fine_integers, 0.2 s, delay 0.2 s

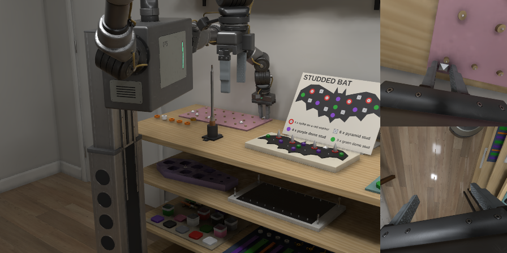R 477 -416 450, 0 0 -100, 0 100 0, 110. L 262 795 23, 4 15 -99, -96 27 0, 27. Base. Camera 804 -1465 679, -37 88 -29, 92 38 -2
47699,-41587,45026,-9,-31415,6,11000,26193,79525,2319,-18236,24056,1444,2698,0,0,0

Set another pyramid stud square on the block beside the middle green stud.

47692,-41618,45015,-10,-31417,4,11000,26188,79509,2287,-18234,24051,1446,111,1,4,-1
